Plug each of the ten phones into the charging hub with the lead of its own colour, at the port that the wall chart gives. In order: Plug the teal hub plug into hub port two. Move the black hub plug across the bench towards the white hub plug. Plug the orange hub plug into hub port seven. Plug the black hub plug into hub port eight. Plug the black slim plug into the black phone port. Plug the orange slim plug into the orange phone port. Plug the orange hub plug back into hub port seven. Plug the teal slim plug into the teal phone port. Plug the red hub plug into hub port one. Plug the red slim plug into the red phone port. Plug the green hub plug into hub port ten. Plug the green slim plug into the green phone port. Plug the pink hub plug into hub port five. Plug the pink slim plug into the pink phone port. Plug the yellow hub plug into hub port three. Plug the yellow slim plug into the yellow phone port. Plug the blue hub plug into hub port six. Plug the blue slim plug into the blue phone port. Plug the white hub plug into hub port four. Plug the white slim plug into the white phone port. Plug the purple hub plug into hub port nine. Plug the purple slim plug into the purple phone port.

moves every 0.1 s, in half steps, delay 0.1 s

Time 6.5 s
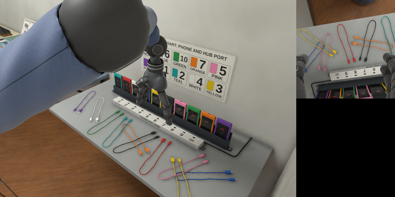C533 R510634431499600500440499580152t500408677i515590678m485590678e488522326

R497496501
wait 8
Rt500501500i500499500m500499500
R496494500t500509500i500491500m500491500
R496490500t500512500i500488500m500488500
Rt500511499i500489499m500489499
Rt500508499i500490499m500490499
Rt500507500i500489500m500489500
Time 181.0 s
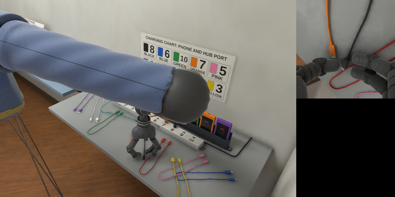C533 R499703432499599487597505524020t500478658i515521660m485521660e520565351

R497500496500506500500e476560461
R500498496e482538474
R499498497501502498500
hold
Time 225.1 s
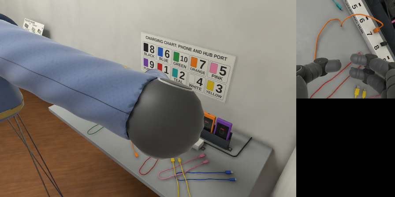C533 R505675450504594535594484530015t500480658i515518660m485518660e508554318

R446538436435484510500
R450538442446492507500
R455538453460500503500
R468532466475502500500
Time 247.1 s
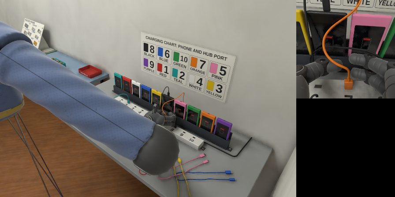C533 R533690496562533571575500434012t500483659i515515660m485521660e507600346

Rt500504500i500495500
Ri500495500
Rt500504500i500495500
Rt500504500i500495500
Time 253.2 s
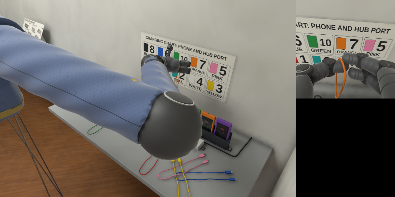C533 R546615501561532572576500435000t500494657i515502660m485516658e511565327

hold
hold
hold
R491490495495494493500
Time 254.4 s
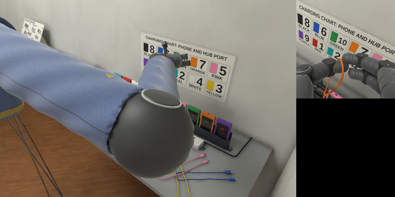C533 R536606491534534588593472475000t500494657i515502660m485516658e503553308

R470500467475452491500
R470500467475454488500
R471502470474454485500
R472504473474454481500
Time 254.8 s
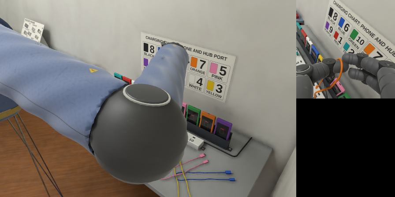C533 R529607484508547588592463511000t500494657i515502660m485516658e499548303

R472506476475456479500
R472510476476456478500
R473510478476456478500e520492529
R475510479477458476500e523488533
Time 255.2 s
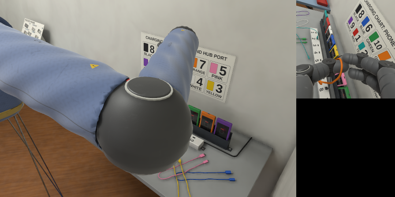C533 R524610478490561579577455545000t500494657i515502660m485516658e501547306

R474512481478458474500e524492539
R471514482480458471500
R472514480481460469500
R472516480483460468500
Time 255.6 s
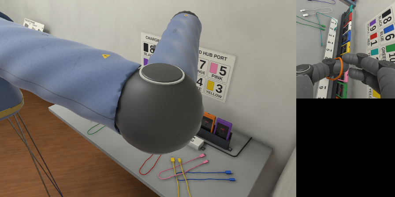C533 R519613473481574565551451571000t500495657i515502660m485516658e506545312

R472514480483460468500
R471516482483460468500
R471516482485460469500
R472518480484458471500
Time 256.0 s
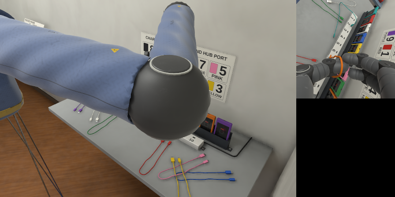C533 R514617469483584551517452586000t500495657i515502660m485516658e509545318

R470520479483458472500e516492529
R469520478485458473500
R468520475484456475500
R464522473487454479500
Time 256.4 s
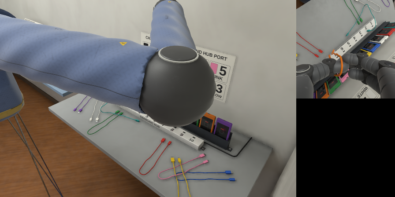C533 R509622464488592538481460590000t500495657i515502660m485516658e512543324

R463528472490456481500
R464526471494462485500
R469522474499470490500
R478514481501482494500
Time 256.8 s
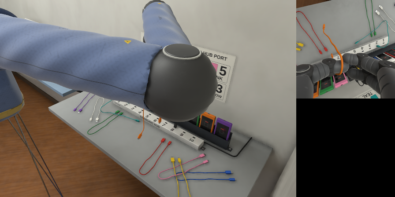C533 R502628458491595528449471581000t500495657i515502660m485516658e514544326

R485508490501490498500
hold
R495498502500500500500
hold
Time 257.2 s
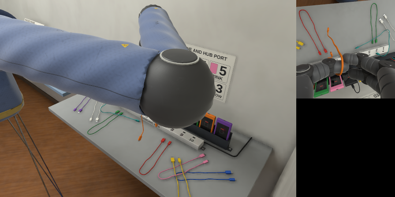C533 R499630455490595528441472575000t500495657i515502660m485516658e513545324

hold
hold
hold
hold
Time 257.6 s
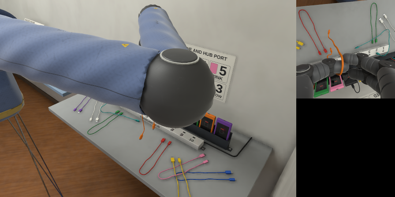C533 R499630455490596528441472576000t500495657i515502660m485516658e512545324

hold
hold
hold
hold
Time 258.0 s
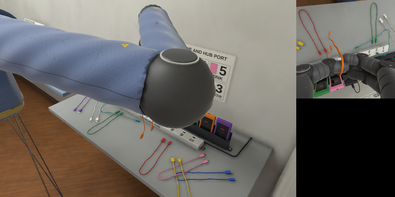C533 R499630455490595528441472576000t500495657i515502660m485516658e512545324

hold
hold
hold
hold
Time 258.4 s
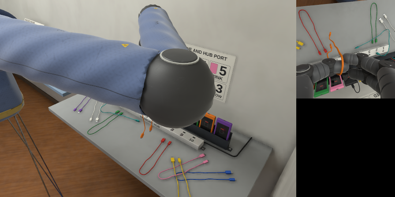C533 R499630455490595528441472576000t500495657i515502660m485516658e512545324

hold
hold
hold
hold
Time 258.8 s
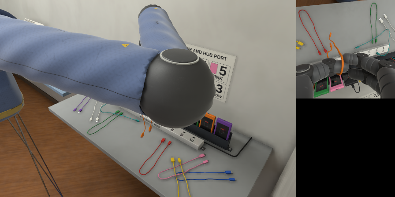C533 R499630455490595528441472576000t500495657i515502660m485516658e512545324

hold
hold
hold
hold
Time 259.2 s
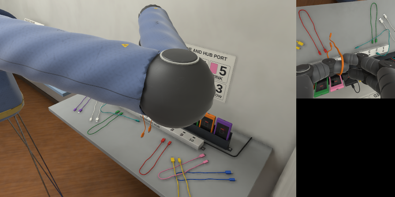C533 R499630455490595528441472576000t500495657i515502660m485516658e512545324

hold
hold
R495504502
R492512502498498499500
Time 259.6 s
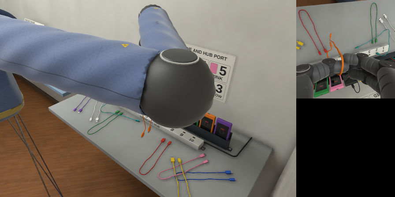C533 R499630455490595528441472576000t500495657i515502660m485516658e512545324

R488526505
R484536507499498497500
R482544508499498497500
R482544508497498496500e506514515
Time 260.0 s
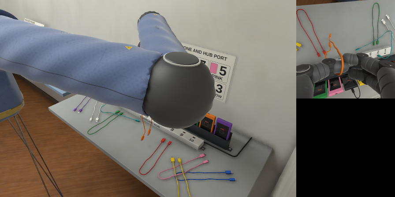C533 R497637456491596527440473575000t500495657i515502660m485516658e513547326

R478544511496498498500e508512518
R476540514496496498500
R476540514
R474538518497496496500
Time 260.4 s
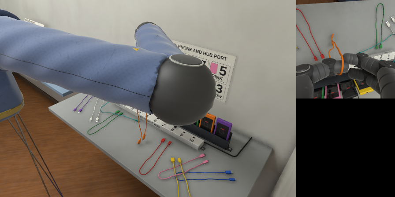C533 R493647458491597525438476574000t500495657i515502660m485516658e516550332

R471538519497496496500
R470534522496496498500
R470534522496496498500
R469532524497496496500
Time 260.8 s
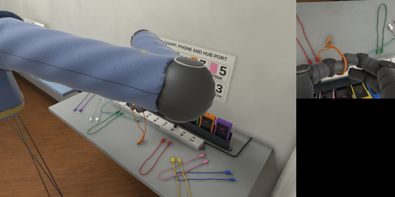C533 R488655462492597522435478573000t500495657i515502660m485516658e518554340

R467532523497496496500
R467532523496496498500e510516544
R467534523496496498500
R469532524496496498500
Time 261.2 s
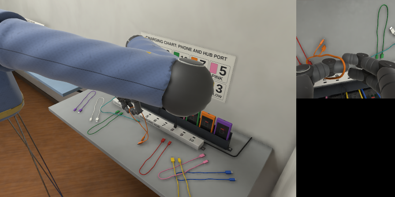C533 R482663467493598520433481572000t500495657i515502660m485516658e521559350

R467532523496496498500
R469530524496496498500
R469532524497496496500
R469532524497496496500
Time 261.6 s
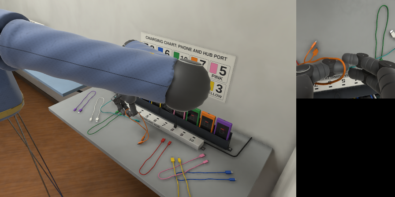C533 R476670472494598517431484570000t500495657i515502660m485516658e523564360

R469532524496496498500
R470534522496496498500
R468536521496496498500
R471536520496496498500
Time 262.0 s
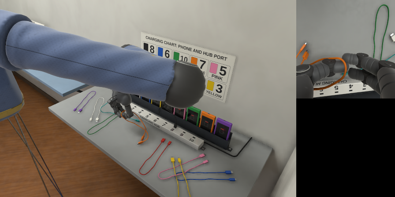C533 R470678477495599514428487568000t500495657i515502660m485516658e523569371

R470534522496496498500e498522545
R470534522497496496500e498520545
R471536520497496496500
R471536520
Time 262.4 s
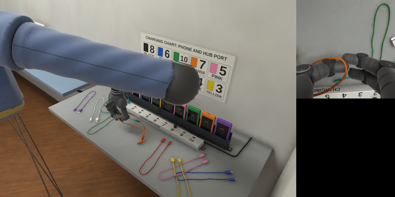C533 R464686481496599512426489567000t500495657i515502660m485516658e523574382

R471534520498498499500
R471534519498498499500
R475528516498498499500
R479524513498498499500
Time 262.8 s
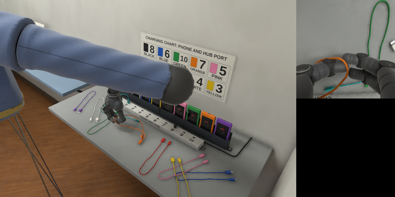C533 R459693485497599510425491565000t500495657i515502660m485516658e521580391

R485514510
R490508506
hold
hold
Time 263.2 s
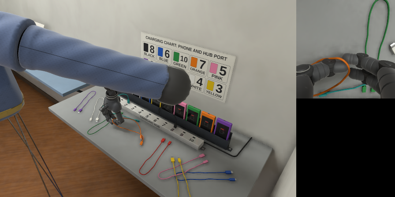C533 R456697487497600509425492565000t500495657i515502660m485516658e520584395

hold
hold
Rt500502500i500498499m500501501
R497498501t500493506i500510506m500508507
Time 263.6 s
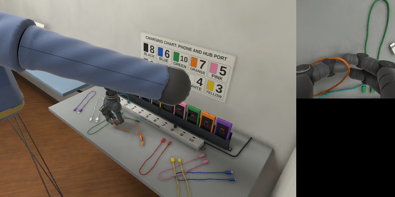C533 R456697487497600509424491565000t500495657i515502660m485516658e520584395

Rt500474514i500528512m500516510
Rt500463515i500532512m500521511
Rt500468510i500532509m500521510
Rt500482503
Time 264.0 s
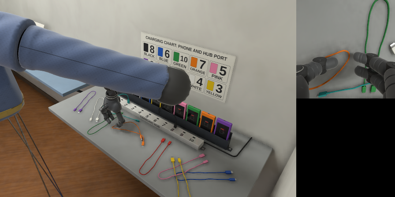C533 R456697487497600509424491565042t500467671i515529672m485533670e520584395

Ri500511501
hold
Rt500499499
hold
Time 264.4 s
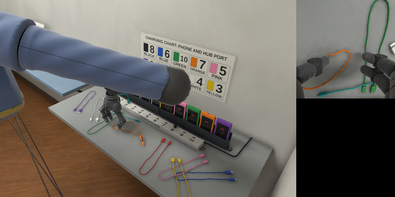C533 R456697487497600509424491565066t500455673i515544674m485543675e520584395

R498498499
R498500499
hold
R498500499
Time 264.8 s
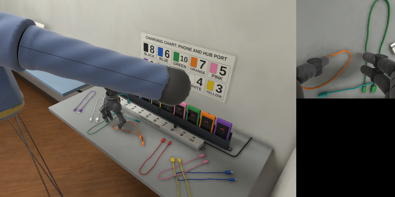C533 R457697487497600509425491565067t500455673i515544674m485544675e520584395

hold
R498500499
R498500499
R498500499
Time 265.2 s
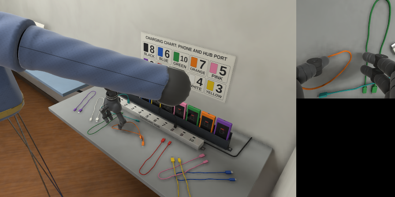C533 R457698487497600509424491565067t500455673i515544674m485544675e520584394

R498500499
R498500499
R498500499
R498500499
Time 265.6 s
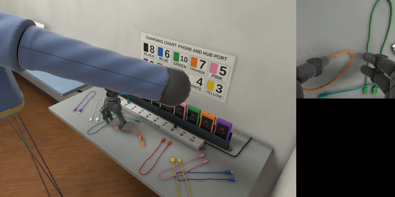C533 R457698486497600509424491565067t500455673i515544674m485544675e520584394

R498500499
R498500499
hold
hold
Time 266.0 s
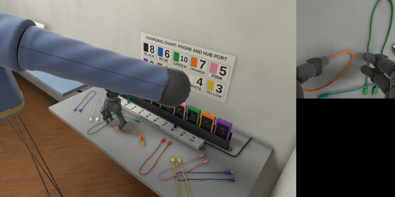C533 R457699486497600509424491565067t500455673i515544674m485544675e520585394

R497498501
hold
hold
hold
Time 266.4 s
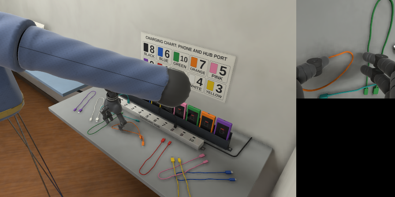C533 R457699486497600509424491565067t500455673i515544674m485544675e520585394

hold
hold
R498500499
hold
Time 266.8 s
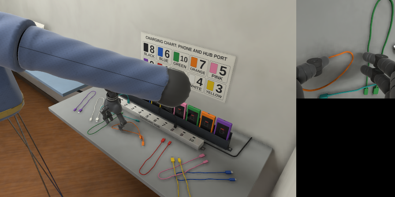C533 R457699486497600509424491565067t500455673i515544674m485544675e520585394

hold
hold
Re502490501
Re507476508
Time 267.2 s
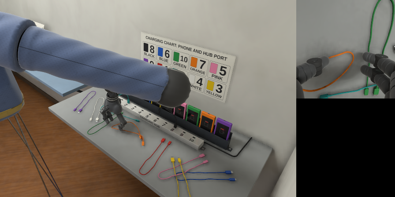C533 R457699486497600509424491565067t500455673i515544674m485544675e520585393

Re510464515
Re510462515
Re508468511
hold
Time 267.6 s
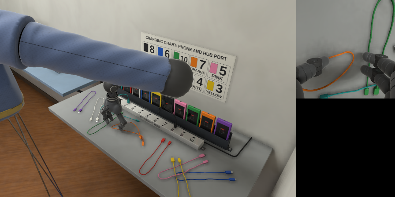C533 R457699486497600509424492565067t500455673i515544674m485544675e521579397

hold
hold
hold
R497482494t500504494i500493490m500494490
